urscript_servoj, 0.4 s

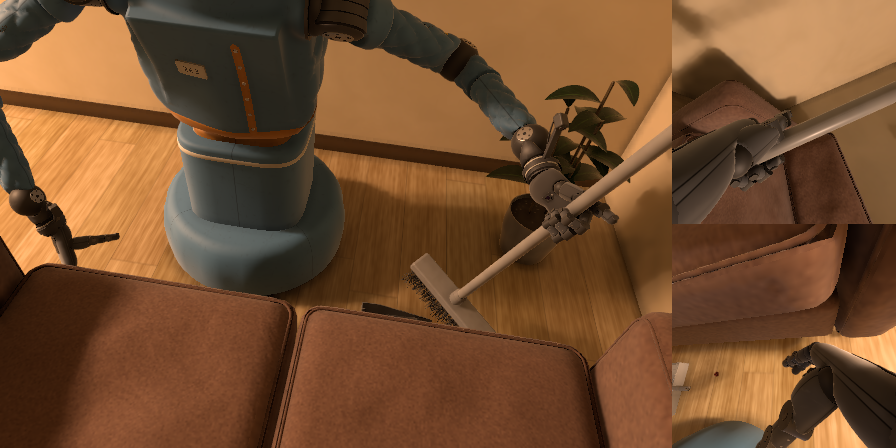R joints 51 58 -84 86 103 -21 32, 425 -250 293, -40 73 -55, 74 -9 -66, 96, tips 17 -13 122, 29 106 123, 6 107 125, -18 107 121. L joints -23 48 53 102 111 -13 60, 530 661 717, 92 -39 9, -39 -86 33, 0, tips 67 -95 79, 24 -40 78, 6 -37 67, -13 -38 61. Torso joints 36. Camera 1129 352 1296, -68 -5 -73, -14 99 6
servoj([0.8921, 1.0095, -1.4664, 1.5041, 1.8032, -0.3602, 0.5601]) # right
rq_move(0) # right
set_thumb([0.017, -0.013, 0.122]) # right
set_index([0.029, 0.106, 0.123]) # right
set_middle([0.006, 0.107, 0.125]) # right
set_ring([-0.018, 0.107, 0.121]) # right
servoj([-0.4069, 0.8296, 0.9239, 1.7808, 1.9393, -0.2324, 1.0556]) # left
rq_move(255) # left
set_thumb([0.067, -0.095, 0.079]) # left
set_index([0.024, -0.040, 0.078]) # left
set_middle([0.006, -0.037, 0.067]) # left
set_ring([-0.013, -0.038, 0.061]) # left
set_torso([0.036])

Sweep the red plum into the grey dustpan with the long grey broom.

servoj([0.8824, 0.9961, -1.4602, 1.4812, 1.8234, -0.3647, 0.5343]) # right
set_index([0.029, 0.106, 0.124]) # right
servoj([-0.7966, 0.9736, 0.8840, 1.8920, 1.7826, 0.1247, 1.6899]) # left
set_thumb([0.067, -0.095, 0.080]) # left
set_index([0.024, -0.040, 0.074]) # left
set_middle([0.006, -0.039, 0.065]) # left
set_ring([-0.013, -0.039, 0.057]) # left
set_torso([0.041])
